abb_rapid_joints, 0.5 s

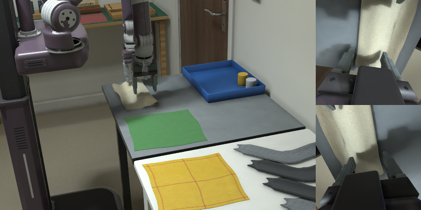R joints -20 43 31 104 -81 -8 10, 356 -53 48, 0 14 -99, 100 0 0, 71. L joints -16 39 39 102 -75 -8 2, 349 75 47, 0 -14 -99, -100 -1 0, 68. Torso joints 791. Base. Camera 21 -1671 766, 21 88 -43, 97 -25 -5
T_ROB_R: MoveAbsJ [-19.5,43.4,30.7,104.4,-80.7,-7.6,10.1], vmax, fine, tool0;
T_ROB_R: g_MoveTo 71.0;
T_ROB_L: MoveAbsJ [-16.2,38.5,38.8,102.2,-75.0,-7.8,1.7], vmax, fine, tool0;
T_ROB_L: g_MoveTo 68.3;
Set_torso [791.2];
Set_base [0.0,0.0,0.0];

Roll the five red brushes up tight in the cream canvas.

T_ROB_R: MoveAbsJ [-19.8,42.6,38.0,97.9,-76.9,-7.1,6.7], vmax, fine, tool0;
T_ROB_L: MoveAbsJ [-16.2,39.9,42.5,97.4,-73.2,-7.9,-0.1], vmax, fine, tool0;
